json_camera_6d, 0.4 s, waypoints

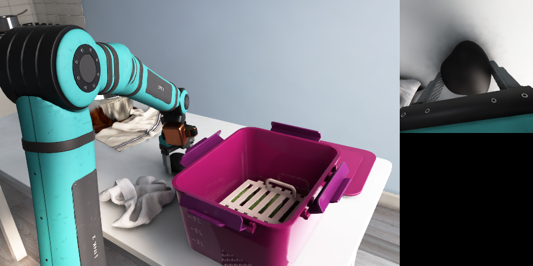R -68 104 1131, 6 90 44, 71 -35 61, 86. Camera 606, -6 -90 -44
{"arm": {"position": [-0.068, 0.104, 1.131], "rotation": [-0.696, -0.273, 0.663, 0.715, -0.346, 0.608], "gripper": 0.086}}

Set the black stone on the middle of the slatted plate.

{"arm": {"position": [-0.069, 0.088, 1.123], "rotation": [-0.696, -0.273, 0.664, 0.715, -0.345, 0.608], "gripper": 0.076}}
